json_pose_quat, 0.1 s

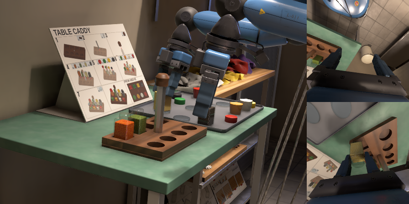R 471 -140 112, 16 28 -95, -87 49 0, 41. L 267 238 175, 17 3 -98, -12 99 0, 94. Base. Camera 46 1284 422, 30 -93 -23, -94 -32 8
{"right": {"position": [0.471, -0.140, 0.112], "rotation": [0.143, -0.499, 0.851, 0.083], "gripper": 0.041}, "left": {"position": [0.267, 0.238, 0.175], "rotation": [0.087, -0.061, 0.994, 0.008], "gripper": 0.094}, "base": [0.000, 0.000, 0.000]}

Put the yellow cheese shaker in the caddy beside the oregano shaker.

{"right": {"position": [0.476, -0.081, 0.112], "rotation": [0.137, -0.577, 0.799, 0.101], "gripper": 0.037}, "left": {"position": [0.267, 0.238, 0.174]}}
